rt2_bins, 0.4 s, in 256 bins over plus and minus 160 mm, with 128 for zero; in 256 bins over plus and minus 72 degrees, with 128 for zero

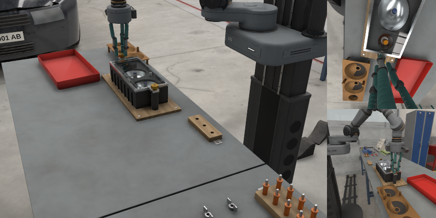R 472 -382 120, 0 0 -100, 54 84 0, 30. Base. Camera 946 1074 667, -37 -80 -48, -91 42 0

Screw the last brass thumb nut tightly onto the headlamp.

0 128 128 131 128 128 204 179 128 128 128
